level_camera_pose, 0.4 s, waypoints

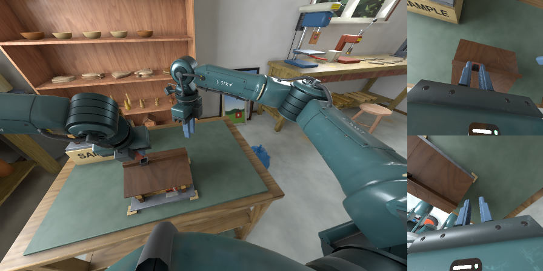R -50 307 385, 0 100 0, 44 0 90, 20. L -198 302 281, -12 88 45, 97 0 25, 16. Base. Camera 500, 0 64 76, 100 0 0
R487577346500600500544500590020 L450576320488588545597500525016 B500500500

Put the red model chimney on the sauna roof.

L451576320489588545597500525012
